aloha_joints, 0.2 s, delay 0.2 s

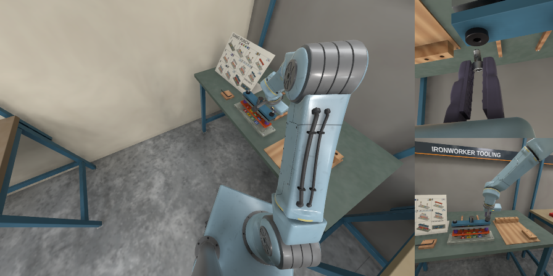R joints -25 35 -14 102 -39 37 70, 623 77 175, 35 -31 -88, 65 76 0, 12. Torso joints 582. Camera 5 210 700, 51 20 -84, 36 -93 0
[-0.438, 0.611, -0.241, 1.773, -0.679, 0.639, 1.219, 0.16, 0.582]

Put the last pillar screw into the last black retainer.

[-0.431, 0.627, -0.237, 1.774, -0.670, 0.617, 1.228, 0.00, 0.582]
